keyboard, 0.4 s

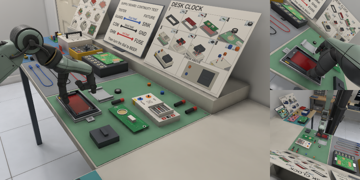R -188 386 724, 6 100 5, 80 -8 60, 57, tips 20 4 149, 19 106 150, 8 52 90, -14 48 80. Base. Camera 439, 0 45 89, 100 0 0

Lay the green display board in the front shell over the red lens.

> d48 r2 s25 k1 e1 j1 x24 thumb 1 14 -17 index 2 -14 -20
